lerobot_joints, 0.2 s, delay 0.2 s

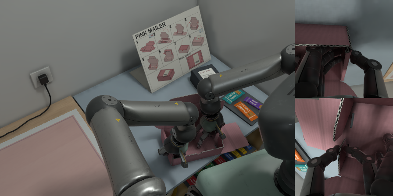R joints 91 22 -120 95 -74 -9 69, 506 -194 41, 6 -27 -96, -8 96 -27, 2, tips 0 -14 145, 23 85 141, 0 5 145, -23 80 143. L joints 86 8 -115 101 -69 -24 87, 479 17 39, 27 5 -96, 8 99 7, 4, tips 0 12 143, 23 -9 145, 0 -9 144, -23 -9 144. Torso joints 779. Base. Camera -78 323 1059, 63 -23 -74, -35 -94 0
{"right_j1.pos": 90.8, "right_j2.pos": 21.6, "right_j3.pos": -120.4, "right_j4.pos": 95.2, "right_j5.pos": -74.0, "right_j6.pos": -9.5, "right_j7.pos": 69.1, "right_grip.pos": 1, "right_thumb_x.pos": 0.0, "right_thumb_y.pos": -14.0, "right_thumb_z.pos": 145.4, "right_index_x.pos": 23.0, "right_index_y.pos": 84.6, "right_index_z.pos": 140.9, "right_middle_x.pos": 0.0, "right_middle_y.pos": 5.4, "right_middle_z.pos": 145.1, "right_ring_x.pos": -23.0, "right_ring_y.pos": 80.1, "right_ring_z.pos": 143.5, "left_j1.pos": 86.3, "left_j2.pos": 8.3, "left_j3.pos": -114.5, "left_j4.pos": 100.7, "left_j5.pos": -69.3, "left_j6.pos": -24.0, "left_j7.pos": 87.3, "left_grip.pos": 3, "left_thumb_x.pos": 0.0, "left_thumb_y.pos": 12.2, "left_thumb_z.pos": 142.6, "left_index_x.pos": 23.0, "left_index_y.pos": -9.5, "left_index_z.pos": 144.6, "left_middle_x.pos": 0.0, "left_middle_y.pos": -9.1, "left_middle_z.pos": 143.8, "left_ring_x.pos": -23.0, "left_ring_y.pos": -8.8, "left_ring_z.pos": 143.9, "t1.pos": 778.6, "forward.pos": 0.0, "left.pos": 0.0, "turn_left.pos": 0.0}

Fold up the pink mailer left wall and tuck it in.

{"right_j1.pos": 93.5, "right_j2.pos": 26.7, "right_j3.pos": -116.5, "right_j4.pos": 97.8, "right_j5.pos": -74.3, "right_j6.pos": -4.7, "right_j7.pos": 70.3, "right_grip.pos": 17, "right_thumb_x.pos": 0.0, "right_thumb_y.pos": -20.9, "right_thumb_z.pos": 144.9, "right_index_x.pos": 23.0, "right_index_y.pos": 95.6, "right_index_z.pos": 133.9, "right_middle_x.pos": 0.0, "right_middle_y.pos": 16.5, "right_middle_z.pos": 146.6, "right_ring_x.pos": -23.0, "right_ring_y.pos": 95.6, "right_ring_z.pos": 134.9, "left_j1.pos": 85.3, "left_j2.pos": 7.8, "left_j3.pos": -115.2, "left_j4.pos": 99.1, "left_j5.pos": -68.2, "left_j6.pos": -24.1, "left_j7.pos": 86.2, "left_grip.pos": 0, "left_thumb_x.pos": 0.0, "left_thumb_y.pos": -8.6, "left_thumb_z.pos": 132.5, "left_index_x.pos": 23.0, "left_index_y.pos": -0.7, "left_index_z.pos": 141.7, "left_middle_x.pos": 0.0, "left_middle_y.pos": -1.2, "left_middle_z.pos": 141.2, "left_ring_x.pos": -23.0, "left_ring_y.pos": -2.0, "left_ring_z.pos": 141.9, "t1.pos": 778.1, "forward.pos": 0.1, "left.pos": 0.0, "turn_left.pos": 0.0}
